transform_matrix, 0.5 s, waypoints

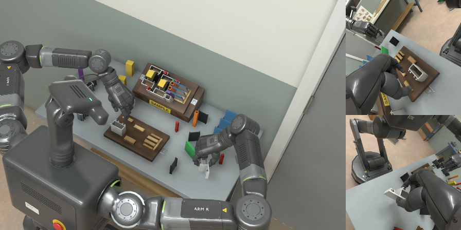R 389 -300 92, -1 -1 -100, -50 87 0, 13, tips 15 28 124, 15 66 125, 6 44 65, -9 41 58, -21 40 53. L 418 68 87, 8 -2 -100, 28 96 0, 25, tips 15 -19 124, 15 -74 126, 6 -43 74, -10 -40 66, -21 -39 60. Base. Camera -345 -509 1277, 57 27 -78, 50 -86 7
right matrix: -0.867 -0.498 -0.007 0.389 -0.498 0.867 -0.005 -0.300 0.009 -0.001 -1.000 0.092; gripper: 0.013; thumb: 0.015 0.028 0.124; index: 0.015 0.066 0.125; middle: 0.006 0.044 0.065; ring: -0.009 0.041 0.058; little: -0.021 0.040 0.053
left matrix: -0.956 0.283 0.076 0.418 0.282 0.959 -0.024 0.068 -0.080 -0.002 -0.997 0.087; gripper: 0.025; thumb: 0.015 -0.019 0.124; index: 0.015 -0.074 0.126; middle: 0.006 -0.043 0.074; ring: -0.010 -0.040 0.066; little: -0.021 -0.039 0.060
base: 0.000 0.000 0.000

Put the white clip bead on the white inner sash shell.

right matrix: -0.991 -0.131 -0.009 0.385 -0.131 0.991 0.004 -0.243 0.009 0.005 -1.000 0.111; gripper: 0.000; thumb: 0.017 0.049 0.118; index: 0.018 0.046 0.118; middle: 0.006 0.045 0.063; ring: -0.010 0.042 0.056; little: -0.022 0.042 0.051
left matrix: -0.825 0.550 0.133 0.452 0.544 0.835 -0.083 0.076 -0.157 0.003 -0.988 0.090; middle: 0.006 -0.044 0.074
